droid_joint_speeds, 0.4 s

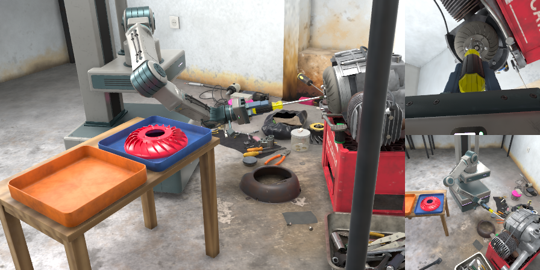R joints 69 105 39 114 -70 -73 74, 564 -64 360, 97 12 19, 10 53 -84, 31. Torso joints 119. Base. Camera 746 -1589 952, -25 87 -42, 97 25 -6

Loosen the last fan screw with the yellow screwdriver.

[0.01, 0.01, 0.02, -0.01, 0.00, 0.04, 0.22, 0.81, 0.000, 0.000, 0.000, 0.000]
